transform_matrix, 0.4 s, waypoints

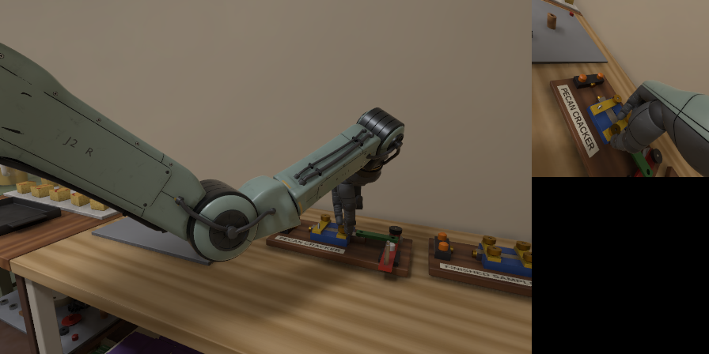R 707 -281 71, 0 -1 -100, 87 49 0, 20, tips 14 27 149, 20 80 150, 8 52 89, -13 48 80. Base. Camera -16 -432 362, 87 43 -24, 44 -90 0
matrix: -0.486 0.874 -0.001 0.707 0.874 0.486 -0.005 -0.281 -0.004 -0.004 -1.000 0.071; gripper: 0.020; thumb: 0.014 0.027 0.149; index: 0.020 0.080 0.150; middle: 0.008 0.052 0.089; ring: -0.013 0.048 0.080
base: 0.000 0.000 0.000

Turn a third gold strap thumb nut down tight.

matrix: -0.487 0.874 0.001 0.689 0.874 0.487 -0.002 -0.297 -0.002 -0.001 -1.000 0.070; gripper: 0.015; thumb: 0.021 0.033 0.148; index: 0.020 0.081 0.150; middle: 0.008 0.052 0.090
base: 0.000 0.000 0.002
